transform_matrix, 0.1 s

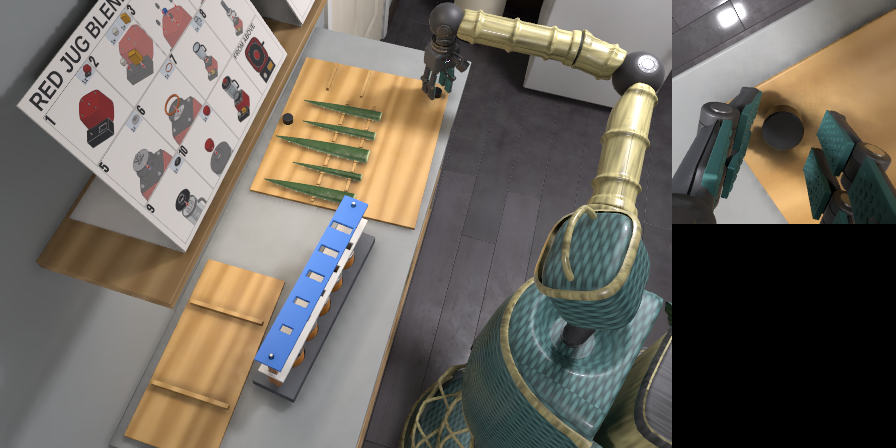R 670 -567 903, -3 0 -100, 42 91 -2, 44. Base. Camera 145 605 2223, 31 -41 -86, -80 -60 0
matrix: -0.907 0.420 -0.032 0.670 0.420 0.907 -0.004 -0.567 0.028 -0.017 -0.999 0.903; gripper: 0.044
base: 0.000 0.000 0.000

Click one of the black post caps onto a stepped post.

matrix: -0.907 0.420 -0.032 0.670 0.420 0.907 -0.003 -0.567 0.028 -0.016 -0.999 0.892
